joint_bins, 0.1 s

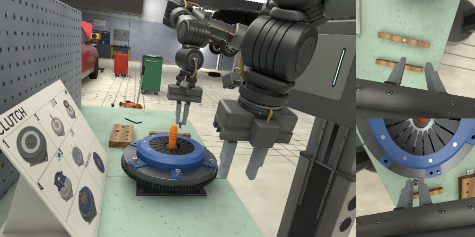R joints 106 31 -112 125 -71 3 -73, 436 -211 157, 1 0 -100, 96 -27 1, 12. L joints 109 34 -109 102 -70 19 -126, 526 216 212, -4 -17 -98, -97 25 -1, 40. Torso joints 798. Base. Camera 789 509 406, -41 -86 -29, -91 39 12

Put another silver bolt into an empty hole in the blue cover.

127 117 131 137 129 126 148 0 128 128 128 128 128 128 128 93 128 128 128 128
